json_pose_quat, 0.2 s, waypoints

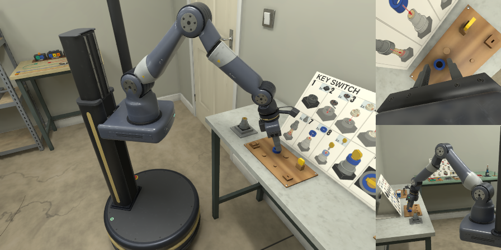R 643 -93 844, 34 0 -94, 1 -100 0, 44. Base. Camera 492 -856 1417, -21 81 -55, 97 22 -6
{"arm": {"position": [0.643, -0.093, 0.844], "rotation": [0.001, -0.985, -0.006, -0.170], "gripper": 0.044}, "base": [0.000, 0.000, 0.000]}

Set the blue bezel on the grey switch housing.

{"arm": {"position": [0.642, -0.093, 0.832]}}
